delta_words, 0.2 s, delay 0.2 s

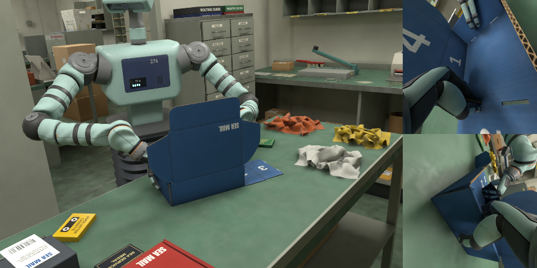R -149 478 945, 16 91 -37, 93 -1 38, 25, tips 13 24 104, 18 61 105, 4 61 105. L 63 497 1011, 10 99 -12, 53 5 85, 0, tips 8 -20 103, 16 -27 98, 4 -34 103. Base. Camera 510, -2 32 95, 100 7 0

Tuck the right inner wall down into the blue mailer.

R left 1 down 3 near 2 tipright 2 close 19t500507498i499490498m500496499 L down 8 near 1 tipaway 0t508472490i499508495m501507496
